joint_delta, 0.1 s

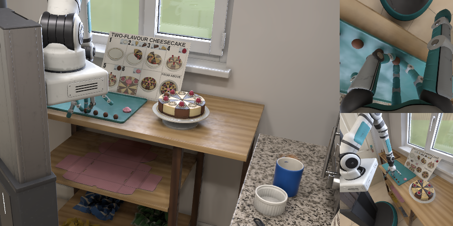R joints -53 42 128 1 9 -46, 285 296 23, 0 0 -100, -13 99 0, 16, tips 0 -17 146, 106 -34 135, 9 12 147, -9 13 147, -107 -35 134. Torso joints 849. Base. Camera -438 -1146 727, 58 71 -41, 79 -61 6

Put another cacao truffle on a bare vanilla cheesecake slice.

R502464515499521499485t500503498i500500499m499498499r502497498l500499500 B500500500
